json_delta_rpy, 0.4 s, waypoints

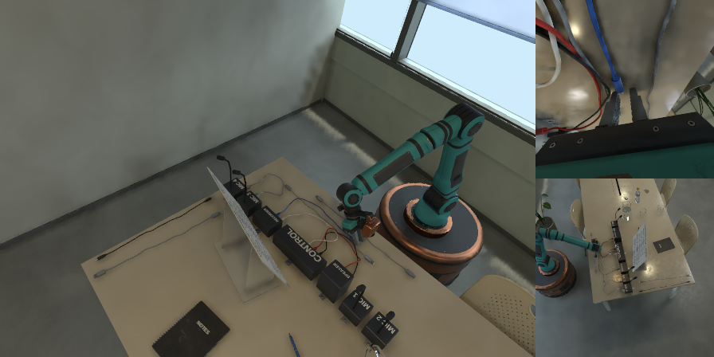R 744 29 766, -8 49 -87, -99 -17 0, 18. Base. Camera 1573 468 1929, -42 -57 -71, -84 53 7

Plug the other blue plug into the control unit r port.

{"arm": {"position": {"x": 8.3, "y": -31.3, "z": 0.1}}, "base": {"forward": -0.1, "left": 0.0, "turn_left": 0.0}}
